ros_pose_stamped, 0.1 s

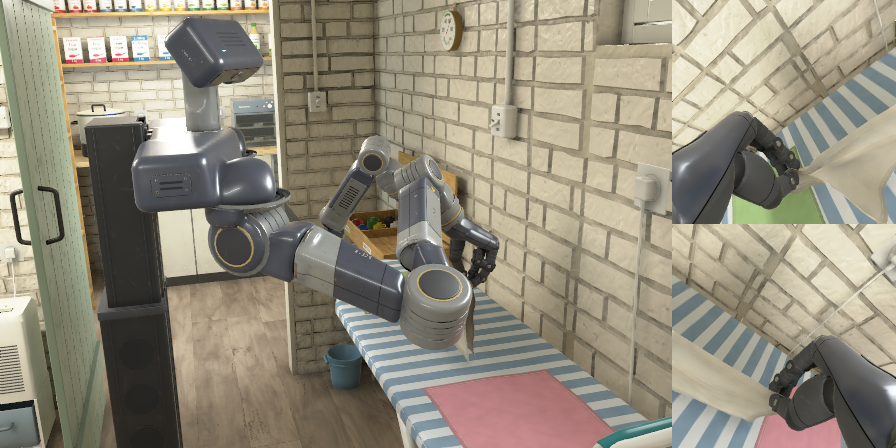R 504 -114 220, 0 1 -100, 100 -1 0, 0, tips 17 33 123, 24 46 124, 7 47 122, -10 43 56, -22 42 51. L 504 128 220, -1 0 -100, -100 0 1, 0, tips 16 -31 123, 24 -44 123, 6 -43 123, -10 -43 56, -22 -41 51. Base. Camera -4 -1168 651, 22 94 -26, 97 -24 -3
right_pose: {position: {x: 0.5038, y: -0.1139, z: 0.2204}, orientation: {x: -0.710, y: -0.704, z: -0.003, w: 0.001}}
right_gripper: {position: 0.0000}
right_thumb: {thumb_x: 0.0166, thumb_y: 0.0333, thumb_z: 0.1231}
right_index: {index_x: 0.0239, index_y: 0.0456, index_z: 0.1241}
right_middle: {middle_x: 0.0073, middle_y: 0.0471, middle_z: 0.1222}
right_ring: {ring_x: -0.0100, ring_y: 0.0433, ring_z: 0.0558}
right_little: {little_x: -0.0219, little_y: 0.0421, little_z: 0.0511}
left_pose: {position: {x: 0.5043, y: 0.1280, z: 0.2199}, orientation: {x: 0.706, y: -0.709, z: -0.003, w: 0.001}}
left_gripper: {position: 0.0000}
left_thumb: {thumb_x: 0.0159, thumb_y: -0.0310, thumb_z: 0.1230}
left_index: {index_x: 0.0244, index_y: -0.0438, index_z: 0.1234}
left_middle: {middle_x: 0.0062, middle_y: -0.0427, middle_z: 0.1230}
left_ring: {ring_x: -0.0100, ring_y: -0.0430, ring_z: 0.0559}
left_little: {little_x: -0.0217, little_y: -0.0414, little_z: 0.0508}
base: {forward: 0.0000, left: 0.0000, turn_left: 0.000}

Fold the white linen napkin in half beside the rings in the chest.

right_pose: {position: {x: 0.5038, y: -0.1111, z: 0.2206}, orientation: {x: -0.710, y: -0.704, z: -0.002, w: 0.000}}
right_thumb: {thumb_x: 0.0181, thumb_y: 0.0571, thumb_z: 0.1137}
right_index: {index_x: 0.0188, index_y: 0.0344, index_z: 0.1182}
right_middle: {middle_x: 0.0055, middle_y: 0.0401, middle_z: 0.1181}
right_ring: {ring_x: -0.0100, ring_y: 0.0430, ring_z: 0.0557}
right_little: {little_x: -0.0212, little_y: 0.0413, little_z: 0.0518}
left_pose: {position: {x: 0.5043, y: 0.1311, z: 0.2195}, orientation: {x: 0.705, y: -0.709, z: -0.002, w: 0.002}}
left_thumb: {thumb_x: 0.0179, thumb_y: -0.0546, thumb_z: 0.1140}
left_index: {index_x: 0.0185, index_y: -0.0344, index_z: 0.1186}
left_middle: {middle_x: 0.0041, middle_y: -0.0350, middle_z: 0.1173}
left_ring: {ring_x: -0.0101, ring_y: -0.0432, ring_z: 0.0558}
left_little: {little_x: -0.0213, little_y: -0.0414, little_z: 0.0507}
base: {forward: 0.0000, left: 0.0201, turn_left: 0.000}
